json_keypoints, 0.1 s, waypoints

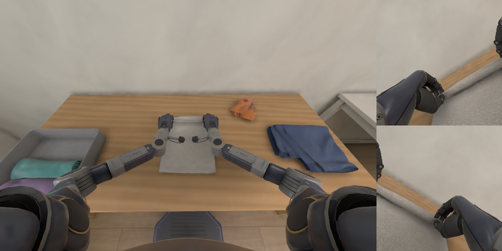R 610 -103 830, 66 10 -74, 75 -2 66, 0, tips 17 43 122, 21 58 125, 4 56 125, -13 52 122, -28 54 110. L 607 101 832, 66 -10 -75, -75 -2 -66, 0, tips 16 -42 122, 21 -58 125, 4 -57 124, -12 -52 121, -28 -55 109. Base. Head 0 52. Camera 109 0 1423, 62 0 -79, 0 -100 0
{"right": {"points": [530.7, -115.3, 919.4, 602.3, -102.7, 823.4, 617.3, -103.1, 836.6], "thumb": [16.6, 42.7, 122.1], "index": [21.1, 58.4, 125.4], "middle": [4.2, 56.0, 124.8], "ring": [-12.9, 52.0, 121.7], "little": [-27.8, 54.0, 109.6]}, "left": {"points": [528.0, 113.0, 921.1, 599.6, 101.1, 825.0, 614.6, 101.5, 838.3], "thumb": [16.3, -42.4, 121.5], "index": [21.1, -58.2, 125.3], "middle": [3.8, -56.6, 124.3], "ring": [-12.4, -52.4, 121.4], "little": [-28.0, -55.3, 109.3]}, "base": [0.0, 0.0, 0.000], "head": [-0.002, 0.902]}

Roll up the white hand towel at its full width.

{"right": {"points": [537.6, -116.7, 926.7, 601.2, -104.4, 825.2, 617.2, -104.6, 837.2], "thumb": [15.6, 40.7, 123.1], "index": [21.1, 55.4, 124.4], "middle": [3.3, 56.0, 124.8], "ring": [-12.9, 56.0, 121.7], "little": [-27.8, 58.0, 109.6]}, "left": {"points": [534.9, 115.1, 928.3, 598.6, 102.6, 826.9, 614.6, 102.9, 838.9], "thumb": [16.3, -47.4, 120.5], "index": [21.1, -51.2, 123.3], "middle": [4.1, -53.8, 123.1], "little": [-27.9, -56.2, 109.3]}, "base": [-0.2, -0.4, 0.001], "head": [0.000, 0.902]}
